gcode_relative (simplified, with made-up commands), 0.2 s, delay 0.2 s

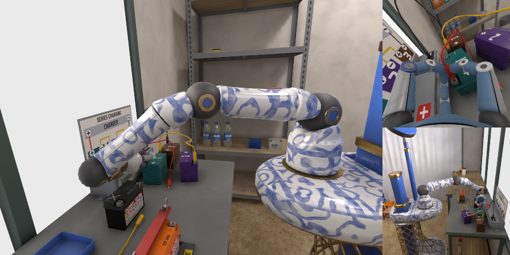R 609 -106 116, -21 -95 -21, -53 29 -80, 7, tips 0 -11 130, 11 9 132, -8 -1 130. Base. Camera 392 566 393, 5 -97 -26, -100 -4 -4

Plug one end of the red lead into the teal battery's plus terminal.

G91 G1 X-0.1 Y-0.2 Z-1.0 A0.0 B0.0 C0.0 S0.0
